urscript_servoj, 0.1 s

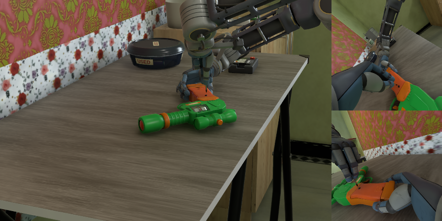R joints 32 80 31 45 42 67 -40, 861 -170 22, -26 85 -45, 96 29 0, 42, tips 13 10 105, 20 65 105, 5 65 105, -9 36 47. L joints -11 59 -3 55 55 64 -94, 829 -104 79, -3 -17 -99, -17 97 -16, 0, tips 12 -37 104, 20 -42 105, 6 -41 105, -8 -35 48. Torso joints 398. Camera 664 1171 446, 19 -93 -33, -98 -20 -2
servoj([0.5520, 1.3936, 0.5427, 0.7818, 0.7408, 1.1637, -0.6897]) # right
rq_move(121) # right
set_thumb([0.013, 0.010, 0.105]) # right
set_index([0.020, 0.065, 0.105]) # right
set_middle([0.005, 0.065, 0.105]) # right
set_ring([-0.009, 0.036, 0.047]) # right
servoj([-0.1884, 1.0279, -0.0610, 0.9564, 0.9522, 1.1181, -1.6429]) # left
rq_move(255) # left
set_thumb([0.012, -0.037, 0.104]) # left
set_index([0.020, -0.042, 0.105]) # left
set_middle([0.006, -0.041, 0.105]) # left
set_ring([-0.008, -0.035, 0.048]) # left
set_torso([0.398])

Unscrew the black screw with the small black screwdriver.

servoj([0.5522, 1.3937, 0.5434, 0.7827, 0.7415, 1.1625, -0.6910]) # right
rq_move(167) # right
set_thumb([0.013, 0.027, 0.103]) # right
set_index([0.019, 0.057, 0.104]) # right
set_middle([0.005, 0.057, 0.104]) # right
servoj([-0.1856, 1.0177, -0.0522, 0.9901, 0.9664, 1.0848, -1.6733]) # left
set_thumb([0.013, -0.044, 0.101]) # left
set_index([0.019, -0.039, 0.104]) # left
set_middle([0.005, -0.038, 0.103]) # left
